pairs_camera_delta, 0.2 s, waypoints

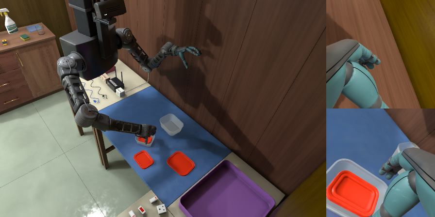R -96 195 1554, -5 70 71, 32 -66 67, 90, tips 15 -6 125, 24 99 125, 6 99 125, -10 40 66. L 180 -295 1382, 57 80 -21, -46 52 72, 96, tips 15 12 123, 21 -106 124, 4 -106 125, -13 -107 122. Base. Camera 1312, 6 -71 -70

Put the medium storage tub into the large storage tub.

R: position x=-2 y=+14 z=+14 rotation rx=-0.1 ry=+0.1 rz=+0.0 grip=+6 thumb thumb_x=+0 thumb_y=-6 thumb_z=-2 index index_x=+0 index_y=+7 index_z=-1 middle middle_x=+0 middle_y=+7 middle_z=+0 ring ring_x=+0 ring_y=+0 ring_z=+0 | L: position x=+0 y=+0 z=+0 | base forward=+0 left=+0 turn_left=+0.0
